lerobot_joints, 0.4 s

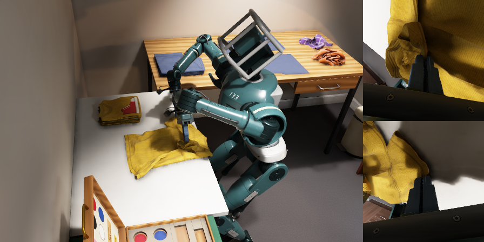R joints 107 90 -125 134 105 -54 -147, 290 -231 23, 1 55 -83, 0 -83 -55, 2. L joints 107 -21 -117 90 116 -96 -79, 291 -26 34, -1 61 -79, 3 -79 -61, 3. Torso joints 301. Base. Camera 617 1120 1100, -20 -76 -63, -97 22 4
{"right_j1.pos": 106.8, "right_j2.pos": 89.6, "right_j3.pos": -125.4, "right_j4.pos": 133.6, "right_j5.pos": 104.8, "right_j6.pos": -54.5, "right_j7.pos": -146.6, "right_grip.pos": 2, "left_j1.pos": 107.0, "left_j2.pos": -20.6, "left_j3.pos": -117.0, "left_j4.pos": 89.7, "left_j5.pos": 116.3, "left_j6.pos": -95.6, "left_j7.pos": -78.9, "left_grip.pos": 3, "t1.pos": 301.1, "forward.pos": 0.0, "left.pos": 0.0, "turn_left.pos": 0.0}

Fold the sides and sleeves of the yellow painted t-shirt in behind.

{"right_j1.pos": 106.8, "right_j2.pos": 89.6, "right_j3.pos": -125.3, "right_j4.pos": 133.7, "right_j5.pos": 104.9, "right_j6.pos": -54.5, "right_j7.pos": -146.5, "right_grip.pos": 1, "left_j1.pos": 105.7, "left_j2.pos": -18.2, "left_j3.pos": -114.5, "left_j4.pos": 91.4, "left_j5.pos": 113.3, "left_j6.pos": -93.9, "left_j7.pos": -77.5, "left_grip.pos": 20, "t1.pos": 300.7, "forward.pos": -0.2, "left.pos": 0.0, "turn_left.pos": 0.0}
